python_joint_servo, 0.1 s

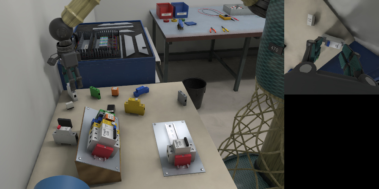R joints 121 13 7 73 -17 -50 -14, 911 -319 73, -1 0 -100, 30 -95 0, 62. Torso joints 666. Base. Camera 858 577 553, -23 -80 -55, -96 29 -2
arm.servo_j([2.106, 0.223, 0.122, 1.267, -0.292, -0.867, -0.238])
arm.gripper.move(0.062)
torso.move(0.666)
base.move(0.000, 0.000, 0.000)

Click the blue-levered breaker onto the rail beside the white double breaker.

arm.servo_j([2.093, 0.222, 0.123, 1.264, -0.292, -0.857, -0.238])
arm.gripper.move(0.034)
